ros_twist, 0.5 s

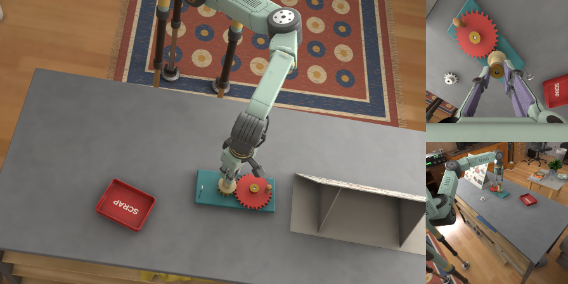R 783 245 128, 0 0 -100, 83 -56 0, 26. Base. Camera 1463 173 1461, -50 0 -87, -23 96 13

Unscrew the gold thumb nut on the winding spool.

twist: {linear: {x: -0.001, y: 0.001, z: 0.001}, angular: {x: -0.01, y: 0.01, z: 2.17}}
gripper: {position: 0.017}
cmd_vel: {linear: {x: 0.000, y: 0.000}, angular: {z: 0.000}}
